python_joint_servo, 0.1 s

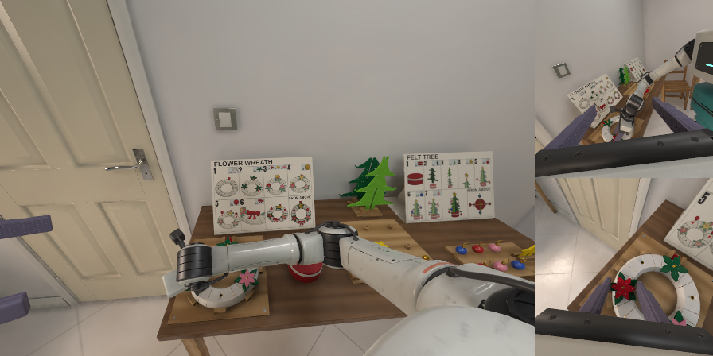R joints 53 24 -72 102 -152 87 70, 536 -78 827, 52 -1 -86, -2 -100 0, 59. L joints 42 36 -9 107 -68 86 -38, 437 97 1164, 3 -96 -28, -100 -2 -3, 128. Torso joints 371. Base. Head -36 30. Camera 143 -53 1365, 70 -51 -50, -59 -81 0
right.servo_j([0.918, 0.420, -1.257, 1.772, -2.659, 1.510, 1.230])
right.gripper.move(0.059)
left.servo_j([0.739, 0.620, -0.149, 1.860, -1.193, 1.496, -0.662])
left.gripper.move(0.128)
torso.move(0.371)
base.move(0.000, 0.000, 0.000)
head.move(-0.627, 0.525)

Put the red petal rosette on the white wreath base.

right.servo_j([0.917, 0.422, -1.258, 1.775, -2.660, 1.510, 1.230])
right.gripper.move(0.072)
head.move(-0.625, 0.526)
